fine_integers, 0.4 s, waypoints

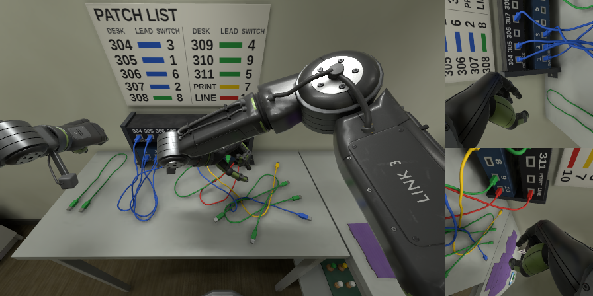R 415 -65 983, -26 -74 -62, 94 -34 0, 15, tips 15 26 125, 15 68 125, 7 43 74, -10 40 66, -21 39 59. L 496 407 1011, 44 55 -71, -78 63 0, 16, tips 15 -25 124, 15 -68 125, 6 -44 74, -10 -40 66, -22 -39 59. Base. Head 0 42. Camera 106 3 1352, 75 0 -67, 0 -100 0
41527,-6487,98309,20011,14077,-9657,1498,1509,2577,12469,1545,6815,12538,658,4336,7416,-996,4000,6584,-2097,3872,5923,49568,40700,101071,-10420,21663,4247,1574,1455,-2518,12416,1521,-6810,12530,628,-4373,7375,-1015,-4041,6596,-2152,-3931,5933,0,0,0,-3,7264

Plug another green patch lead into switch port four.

39557,-7826,97608,23729,9724,-11349,1490,1502,2591,12469,1557,6811,12494,654,4343,7433,-1003,4007,6582,-2068,3862,5920,49587,40700,101085,-10418,21660,4250,1566,1451,-2529,12416,1453,-6809,12511,620,-4389,7350,-1023,-4043,6613,-2122,-3932,5933,19,6,0,-1,7264
